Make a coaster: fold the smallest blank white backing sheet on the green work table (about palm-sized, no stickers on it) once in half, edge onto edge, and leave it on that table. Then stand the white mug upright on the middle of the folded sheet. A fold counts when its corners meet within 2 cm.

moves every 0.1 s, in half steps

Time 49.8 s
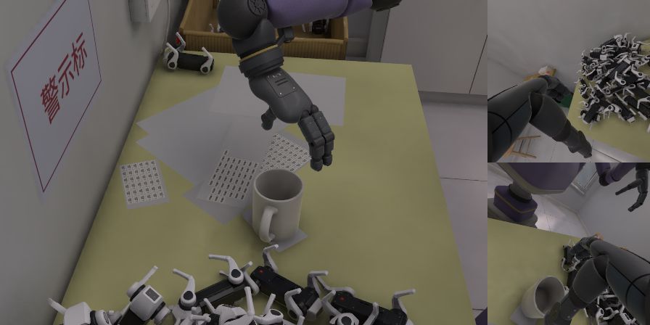C540 R519636428503600496563495422083t517481600i526600602m507600602e556602490 L569597338500600500576499565083t517511604i526408607m507408607e639589311

R570454519
R564468517
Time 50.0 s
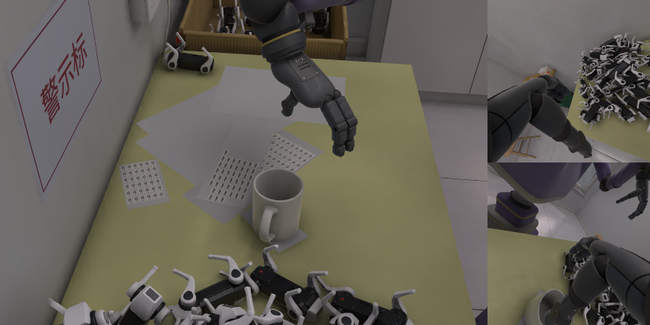C540 R527632430503600496563495422083t517481600i526600602m507600602e560600497 L569597338500600500576499565083t517511604i526408607m507408607e639589311

R555476513
R545480512
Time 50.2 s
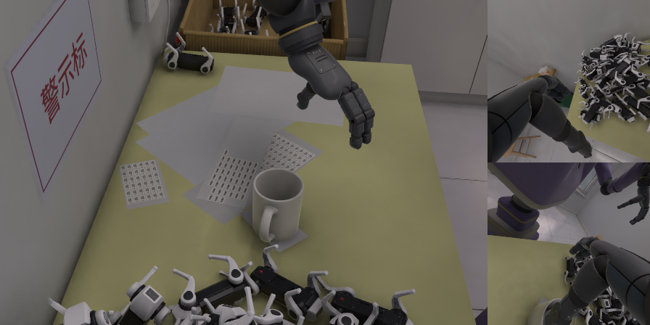C540 R532630432503600496563495422083t517481600i526600602m507600602e562598501 L569597338500600500576499565083t517511604i526408607m507408607e639589311

R527486508
R512494502
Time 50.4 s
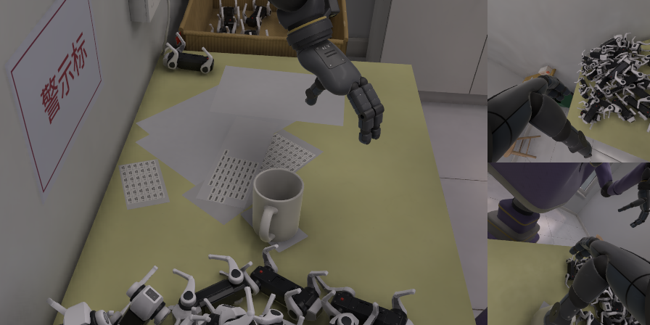C540 R534629432503600496563495422083t517481600i526600602m507600602e564598504 L569597338500600500576499565083t517511604i526408607m507408607e639589311

hold
hold
